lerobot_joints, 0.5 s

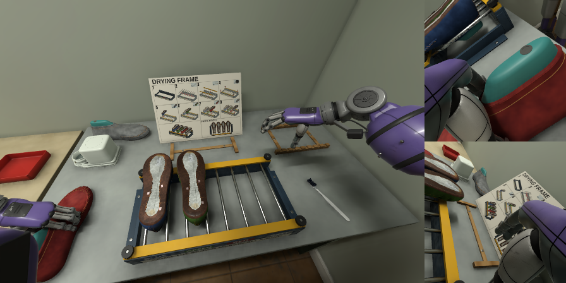R joints 74 51 -48 86 106 -63 -52, 544 -180 193, 9 25 -97, 33 91 26, 95, tips 15 -8 124, 21 102 125, 4 102 125, -13 103 121. L joints -24 63 33 85 110 -80 -105, 236 491 41, 0 0 -100, -24 97 0, 68, tips 17 -10 125, 20 -93 128, 3 -93 126, -13 -94 121. Torso joints 467. Base. Head 6 46. Camera 149 8 557, 69 7 -72, 10 -100 0
{"right_j1.pos": 74.1, "right_j2.pos": 50.9, "right_j3.pos": -47.8, "right_j4.pos": 85.6, "right_j5.pos": 105.6, "right_j6.pos": -63.3, "right_j7.pos": -52.4, "right_grip.pos": 99, "right_thumb_x.pos": 15.4, "right_thumb_y.pos": -8.0, "right_thumb_z.pos": 124.3, "right_index_x.pos": 20.6, "right_index_y.pos": 101.7, "right_index_z.pos": 125.2, "right_middle_x.pos": 3.9, "right_middle_y.pos": 101.6, "right_middle_z.pos": 125.1, "right_ring_x.pos": -12.7, "right_ring_y.pos": 102.5, "right_ring_z.pos": 121.3, "left_j1.pos": -24.4, "left_j2.pos": 63.1, "left_j3.pos": 32.7, "left_j4.pos": 85.1, "left_j5.pos": 109.7, "left_j6.pos": -79.6, "left_j7.pos": -104.7, "left_grip.pos": 71, "left_thumb_x.pos": 16.7, "left_thumb_y.pos": -9.8, "left_thumb_z.pos": 124.9, "left_index_x.pos": 20.2, "left_index_y.pos": -92.9, "left_index_z.pos": 127.7, "left_middle_x.pos": 3.3, "left_middle_y.pos": -93.2, "left_middle_z.pos": 125.6, "left_ring_x.pos": -12.8, "left_ring_y.pos": -94.3, "left_ring_z.pos": 121.4, "t1.pos": 467.5, "forward.pos": 0.0, "left.pos": 0.0, "turn_left.pos": 0.0, "pan.pos": 5.7, "tilt.pos": 45.9}

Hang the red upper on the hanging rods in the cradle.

{"right_j1.pos": 70.9, "right_j2.pos": 52.2, "right_j3.pos": -45.1, "right_j4.pos": 96.9, "right_j5.pos": 114.3, "right_j6.pos": -58.3, "right_j7.pos": -48.9, "right_grip.pos": 99, "right_thumb_x.pos": 15.5, "right_thumb_y.pos": -7.5, "right_thumb_z.pos": 124.3, "right_index_x.pos": 20.6, "right_index_y.pos": 101.1, "right_index_z.pos": 125.2, "right_middle_x.pos": 3.9, "right_middle_y.pos": 101.8, "right_middle_z.pos": 125.1, "right_ring_x.pos": -12.7, "right_ring_y.pos": 102.8, "right_ring_z.pos": 121.3, "left_j1.pos": -27.1, "left_j2.pos": 62.5, "left_j3.pos": 43.0, "left_j4.pos": 88.5, "left_j5.pos": 118.2, "left_j6.pos": -88.8, "left_j7.pos": -99.8, "left_grip.pos": 56, "left_thumb_x.pos": 17.2, "left_thumb_y.pos": -48.7, "left_thumb_z.pos": 115.0, "left_index_x.pos": 20.3, "left_index_y.pos": -75.6, "left_index_z.pos": 128.8, "left_middle_x.pos": 4.5, "left_middle_y.pos": -74.1, "left_middle_z.pos": 123.5, "left_ring_x.pos": -12.6, "left_ring_y.pos": -86.5, "left_ring_z.pos": 121.5, "t1.pos": 467.5, "forward.pos": -0.1, "left.pos": -0.1, "turn_left.pos": 0.0, "pan.pos": 5.7, "tilt.pos": 45.9}
